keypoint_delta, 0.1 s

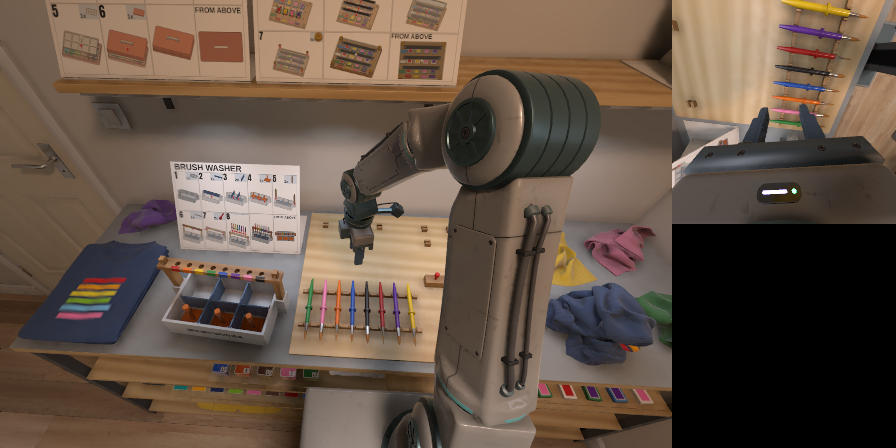R 52 598 475, 0 100 0, 17 0 -98, 43. Base. Camera 802, 0 72 70, 100 0 0

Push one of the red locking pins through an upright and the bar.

R555513505499499495504499505 B500500500
